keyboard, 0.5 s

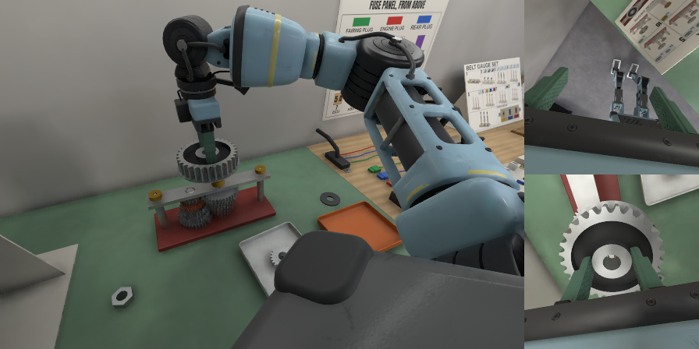R -117 264 455, 0 100 1, 40 1 -92, 50. L -415 96 -106, 0 100 0, 59 0 81, 110. Base. Head -54 36. Camera 494, 0 58 81, 100 0 0

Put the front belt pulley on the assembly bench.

R> a14 f58 s82 x10
